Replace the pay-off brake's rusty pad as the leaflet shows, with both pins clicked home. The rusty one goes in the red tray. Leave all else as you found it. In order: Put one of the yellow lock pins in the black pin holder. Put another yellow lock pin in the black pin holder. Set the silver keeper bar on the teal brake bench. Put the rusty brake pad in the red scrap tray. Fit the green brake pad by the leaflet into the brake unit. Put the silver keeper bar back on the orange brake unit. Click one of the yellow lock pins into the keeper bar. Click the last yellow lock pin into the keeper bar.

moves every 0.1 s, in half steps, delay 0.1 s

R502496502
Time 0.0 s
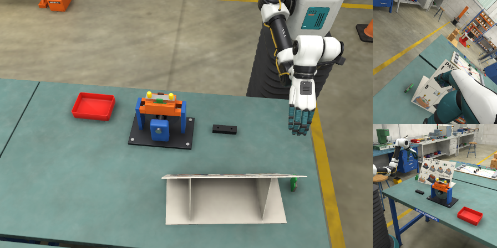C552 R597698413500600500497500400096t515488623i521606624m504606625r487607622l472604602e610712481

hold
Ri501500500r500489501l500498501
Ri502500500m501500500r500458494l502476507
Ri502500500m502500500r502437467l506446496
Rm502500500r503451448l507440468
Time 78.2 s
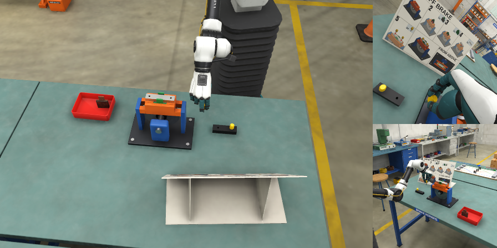C552 R521727453501600500491500400008t514533624i525555626m506559625r490541557l479541551e533724543

R432414505i497489496r500501499
R424420507
R416430508500500502500t503519493r500501500
R408444508t503519493i497489495
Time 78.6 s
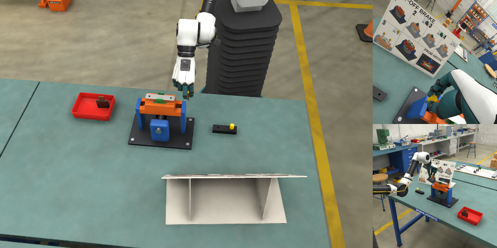C552 R505711454501600500491500400008t515534625i525554626m505559625r490542556l478542551e523712539

R402456509t503520493i497488495
R396468510
R396474510
R408486508
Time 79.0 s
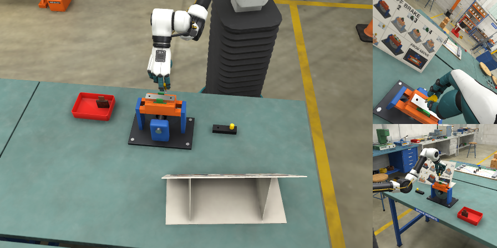C552 R484703455500600501491501400007t515534624i525554626m505559625r490543556l478542551e511701539

R430504508
R456518507
R480520504
R498516502
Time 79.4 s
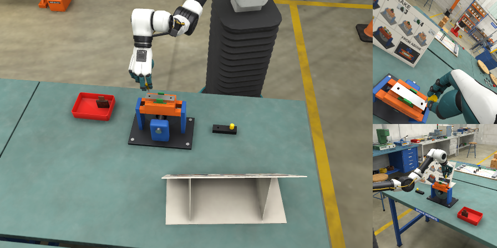C552 R470705456500600501491501400007t515534624i525554625m505559625r490543556l478542551e504695540

R503508504
R503502504
R503498504
hold
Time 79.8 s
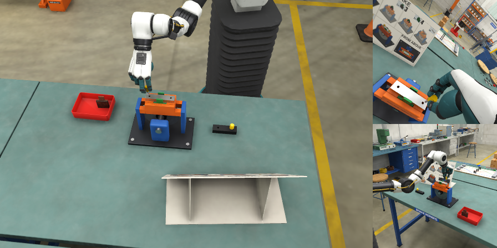C552 R470707456500600500491500400007t515534624i525554625m505559625r490543556l478542551e504697541

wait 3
R503496506
hold
Rt502519493i496488495m500490495
R503496504
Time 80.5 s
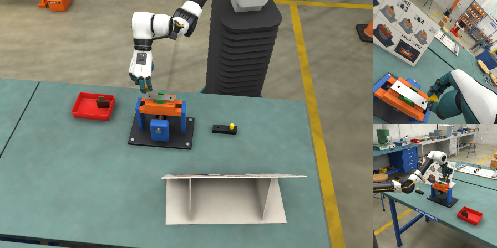C552 R470707456500600500491500400007t515534624i525554625m505559625r490543556l478542551e504698541

hold
hold
R507498505497500505500
R510502508493500507500
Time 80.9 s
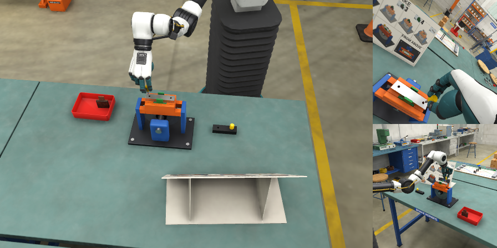C552 R470707456500600500491500400007t515534624i525553625m505559625r490543556l478542551e504698541

R508504509495500507500
R503502506
R502502502
R502504502
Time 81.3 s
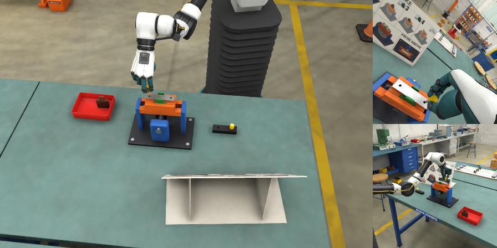C552 R471709456496600497491497400007t515534624i525553625m505559625r490543556l478542551e503703543

R503508504
R503510504
R503506504
Ri496487494m500491496
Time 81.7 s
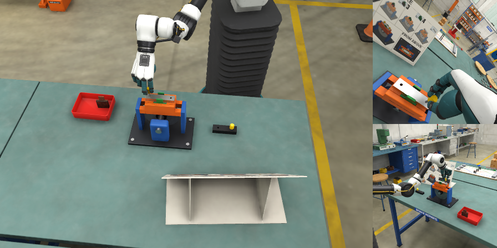C552 R471711456496600498491497400007t515534624i525553625m505559625r490543556l478542551e503704544

hold
hold
R502500502
R502506502
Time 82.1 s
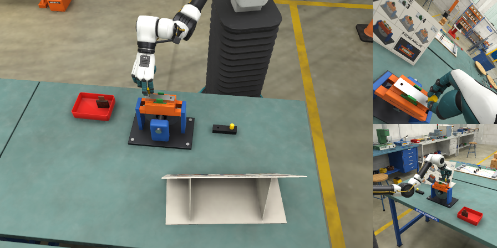C552 R471711456496600497491497400007t515533624i525553625m506559625r490543556l478542551e502704544

R502508502
R501508504
R501512504
R502516502
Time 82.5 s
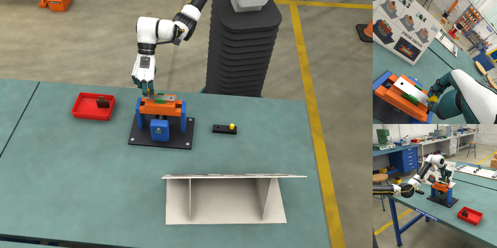C552 R471713456496600497491497400007t514533624i525553625m506559625r490543556l478542551e502705544

R502512502
hold
hold
R501520504
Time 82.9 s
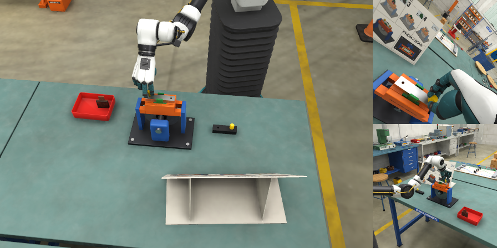C552 R471714456496600497491497400007t514533624i525552625m506559625r490543556l478542551e502706545

R501532504
R501532504
R500518502
R501504504
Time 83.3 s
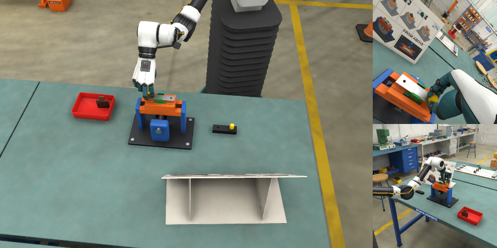C552 R471717456495600496491496400007t514534624i525552625m506559625r490543556l478542551e502708546

R500494502
R500492502t505520493
hold
hold
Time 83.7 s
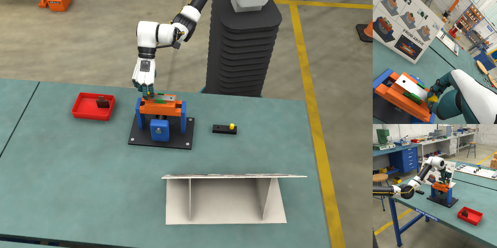C552 R471717456496600498491497400007t514533624i525552625m506559625r490543556l478542551e502707545

Rt502510497i497494497m500495498
Rt499500500i500499500m500499500
Rt500498500i500502500m500502500
R503490504t500496500i501503500m500504500
R503474504t500491500i501514500m500511500r500499502l500499501
R507458503t500490500i499517500m500512500r500498504l500498505
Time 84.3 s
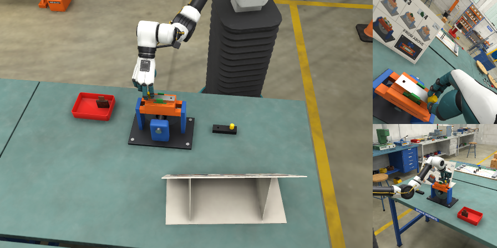C552 R471716456496600498491497400013t514531625i525555625m506561625r490543556l478542551e502707545

R524456499t501494500m500506500r500499503l500499504
R548468495500500498500t501499500i498505500m501501500r500499506l501498504
R577486489502500498500r500499505l501499504
R597504487r500499505l501499504
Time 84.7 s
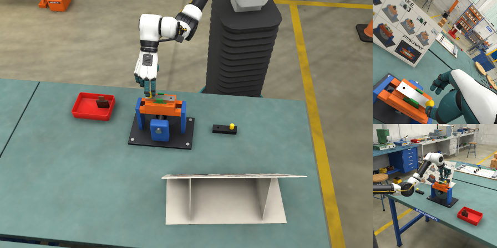C552 R476709455496600497491497400034t515522625i524572625m506571625r490541561l478540555e505704542

R607520485502500498500
R606528489
R602536492
R599542497
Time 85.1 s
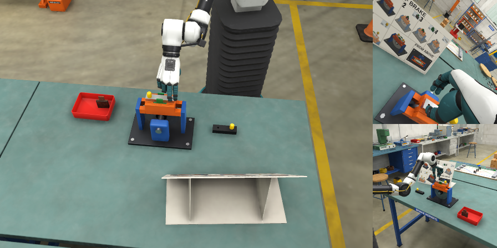C552 R497713452498600498491498400033t515523625i524571625m507571625r490540566l479539559e517710540

R596548499502500498500
R594552502
R594554502
R594554502
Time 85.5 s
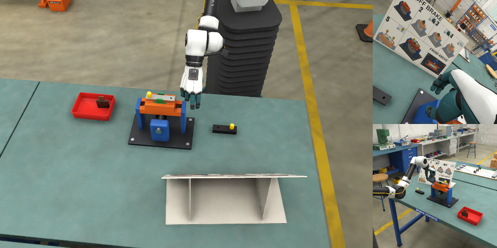C552 R517723451499600499491499400033t515523625i524571625m507571625r490540566l479539559e530719541

R594554502
R594554502502498498500
R594554502
R590554501
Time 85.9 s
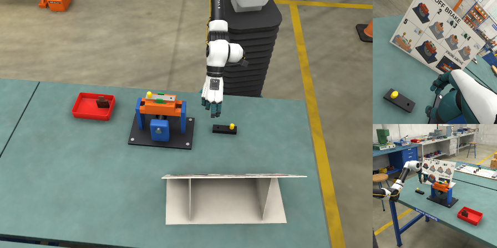C552 R536735451499600499491499400033t515523625i524571625m507571625r490540566l479539559e543726545

R576554501
R558550503
R531536502
R511526502
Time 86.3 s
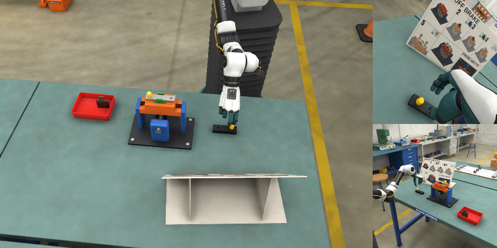C552 R552747451500600500492500400033t515523625i524571625m507571625r490540566l479539559e554730549

R502514502
R500506502
hold
hold
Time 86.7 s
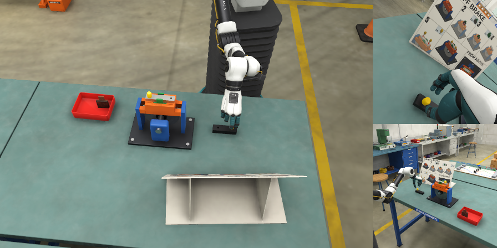C552 R553751451500600500492500400033t515523625i524571625m507571625r490540566l479539559e555731550

R503496504
hold
R503498504
R500510502
R500522502
R500528502
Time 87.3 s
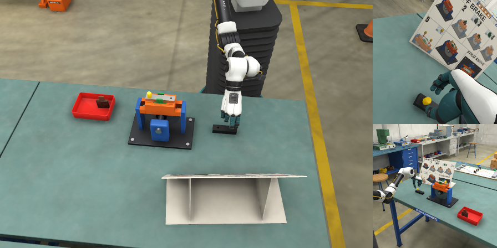C552 R553752451500600500492500400033t515523625i524571625m507571625r490540566l479539559e555732550

R502524502
R502516502
R502506502
hold
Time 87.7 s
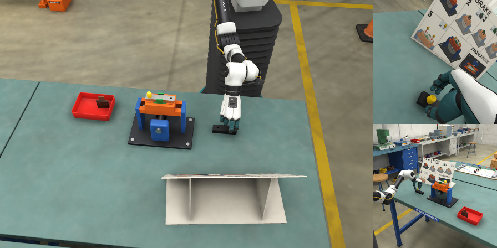C552 R553758451500600500492500400033t515523625i524571625m507571625r490540566l479539559e554733551

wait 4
R500498502
hold
hold
hold
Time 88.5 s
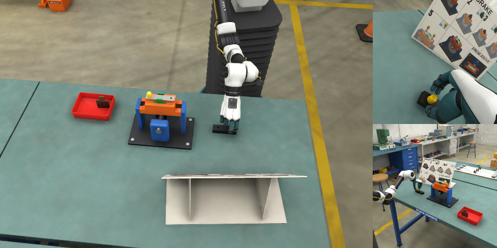C552 R553759451500600500492500400033t515523625i524571625m507571625r490540566l479539559e554734552

Rt500506500i500495500m500495500
hold
Rt500506500i500495500m500495500
Rt500505500i500495500m500495500
Rt500505500i500495500m500495500
